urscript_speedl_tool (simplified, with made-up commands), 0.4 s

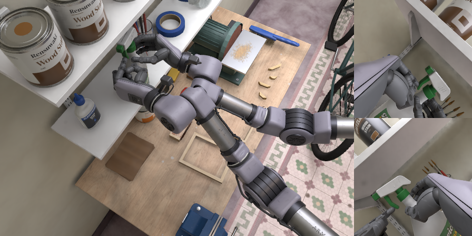R -138 673 545, -96 0 -28, -28 -23 93, 24, tips 17 27 124, 22 68 126, 5 64 125, -12 65 122, -32 66 109. L -154 654 495, -20 14 97, 98 2 19, 0, tips 21 -44 80, 20 -48 125, 5 -44 74, -11 -40 67, -27 -38 59. Base. Camera 1292, -2 90 44, 100 2 0

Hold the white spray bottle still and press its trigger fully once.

right: speedl(in_tool([0.001, -0.003, 0.001, 0.01, 0.00, 0.00]), a=5)
right: rq_move(231)
right: set_thumb([-0.003, 0.000, 0.000])
right: set_index([0.000, -0.004, -0.003])
right: set_middle([0.000, -0.001, -0.003])
right: set_ring([0.000, 0.000, 0.000])
right: set_little([0.000, -0.002, -0.002])
left: speedl(in_tool([-0.002, 0.006, 0.013, -0.01, 0.01, -0.01]), a=5)
left: rq_move(255)
left: set_thumb([0.000, 0.000, 0.000])
left: set_index([0.000, 0.000, 0.000])
left: set_middle([0.000, 0.000, 0.000])
left: set_ring([0.000, 0.000, 0.000])
left: set_little([0.000, 0.000, 0.000])
set_base([0.000, 0.000, 0.000])
